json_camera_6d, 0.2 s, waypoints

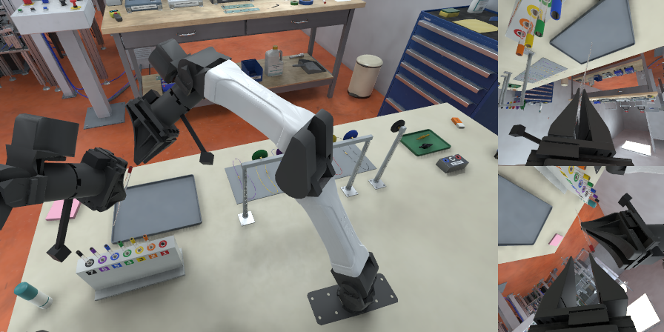R -224 -14 559, -78 61 14, -9 11 -99, 28. L -271 64 554, 25 1 97, -86 -46 23, 6. Camera 647, 0 -70 -72
{"right": {"position": [-0.224, -0.014, 0.559], "rotation": [0.619, 0.785, 0.032, -0.091, 0.113, -0.989], "gripper": 0.028}, "left": {"position": [-0.271, 0.064, 0.554], "rotation": [-0.444, 0.889, 0.107, -0.860, -0.457, 0.229], "gripper": 0.006}}

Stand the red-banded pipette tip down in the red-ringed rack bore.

{"right": {"position": [-0.223, -0.017, 0.542], "rotation": [0.621, 0.774, 0.126, -0.075, 0.219, -0.973], "gripper": 0.028}, "left": {"position": [-0.272, 0.063, 0.552], "rotation": [-0.445, 0.887, 0.124, -0.858, -0.462, 0.224], "gripper": 0.004}}
